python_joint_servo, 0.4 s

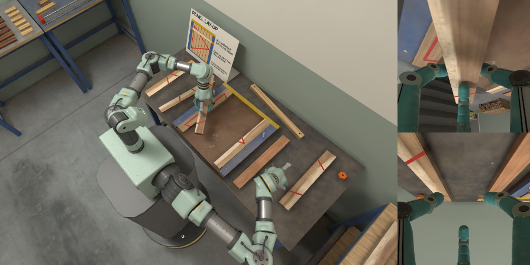R joints 38 85 -49 127 63 -63 12, 481 -419 988, 68 0 -73, 37 86 35, 67, tips 0 -42 146, 36 21 147, -35 21 146. L joints 86 35 -88 97 141 -103 -109, 444 110 979, -31 -24 -92, 89 -40 -20, 37, tips 0 32 146, 26 -17 146, -15 -8 143. Torso joints 403. Base. Camera -12 -516 2163, 26 40 -88, 75 -66 -8
right.servo_j([0.664, 1.484, -0.851, 2.225, 1.107, -1.103, 0.204])
right.gripper.move(0.067)
right.move_thumb(0.000, -0.042, 0.146)
right.move_index(0.036, 0.021, 0.147)
right.move_middle(-0.035, 0.021, 0.146)
left.servo_j([1.492, 0.604, -1.544, 1.691, 2.465, -1.800, -1.894])
left.gripper.move(0.037)
left.move_thumb(0.000, 0.032, 0.146)
left.move_index(0.026, -0.017, 0.146)
left.move_middle(-0.015, -0.008, 0.143)
torso.move(0.403)
base.move(0.000, 0.000, 0.000)

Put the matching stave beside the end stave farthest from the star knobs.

right.servo_j([0.662, 1.484, -0.852, 2.224, 1.103, -1.100, 0.205])
right.move_middle(-0.035, 0.020, 0.146)
left.servo_j([1.490, 0.509, -1.557, 1.624, 2.577, -2.074, -2.230])
left.gripper.move(0.022)
left.move_thumb(0.001, 0.010, 0.137)
left.move_index(0.007, 0.008, 0.133)
left.move_middle(-0.017, -0.009, 0.144)
